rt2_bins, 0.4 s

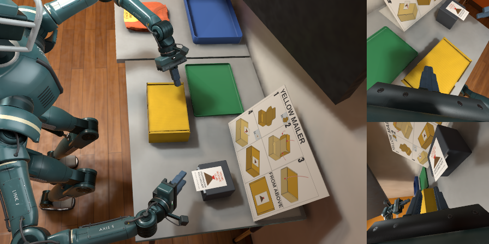R 571 -337 122, 62 72 -31, 4 -42 -91, 30. L 587 42 166, 29 -50 -81, -86 -51 1, 0. Base. Camera 427 -673 1060, 16 51 -85, 99 -11 12

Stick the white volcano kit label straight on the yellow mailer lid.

0 131 107 121 157 150 87 186 128 128 128 128 128 128 255 128 128 128
